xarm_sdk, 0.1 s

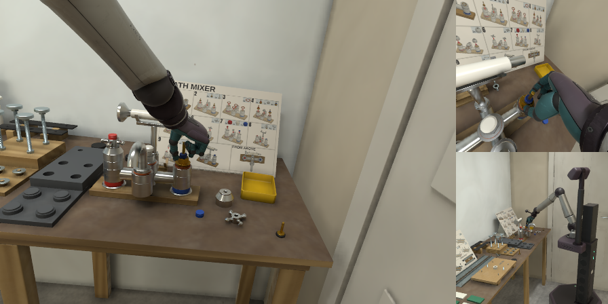R 641 -13 128, 21 23 -95, 79 -61 2, 16, tips 15 25 124, 15 68 125, 6 43 74, -10 40 66, -21 39 59. Base. Camera 35 -284 407, 90 23 -36, 29 -95 12
arm.set_servo_cartesian([640.8, -12.5, 128.4, 178.6, -18.2, 53.1])
arm.set_gripper_position(142)
arm.move_thumb(14.7, 24.7, 124.4)
arm.move_index(15.4, 68.2, 125.1)
arm.move_middle(6.1, 43.4, 74.2)
arm.move_ring(-9.6, 39.8, 65.8)
arm.move_little(-21.5, 39.2, 59.2)
base.move(0.0, 0.0, 0.0)

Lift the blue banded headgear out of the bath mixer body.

arm.set_servo_cartesian([641.6, -12.7, 130.5, 177.5, -17.8, 45.7])
arm.set_gripper_position(139)
arm.move_thumb(14.9, 24.7, 124.0)
arm.move_index(15.6, 67.8, 124.6)
arm.move_middle(6.0, 43.6, 73.8)
arm.move_ring(-9.6, 39.8, 65.9)
arm.move_little(-21.3, 39.2, 59.3)
